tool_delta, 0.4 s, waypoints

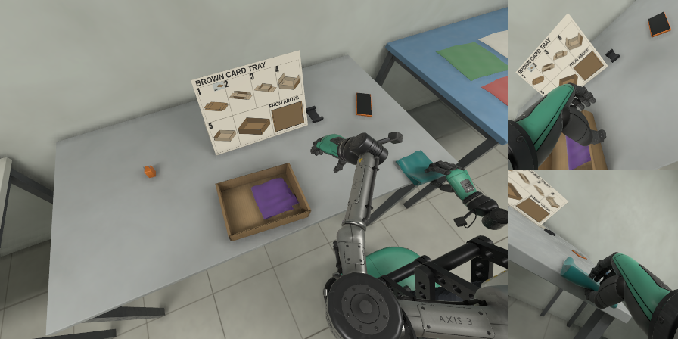R 620 785 432, -25 71 66, -25 -71 66, 19, tips 15 31 123, 21 63 125, 4 68 125, -12 64 122, -28 66 109. L 216 635 412, 0 100 0, 35 0 -94, 60, tips 15 -9 124, 21 -84 125, 4 -84 125, -13 -85 122, -28 -87 109. Base. Camera 1601, -3 86 51, 100 4 0

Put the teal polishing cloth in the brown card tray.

R500495499500500500491t500501501i500492501m500493501r500491500l500491500 L500500500500500500501t500500500i500499500m500500500r500499500l500500500 B500500500
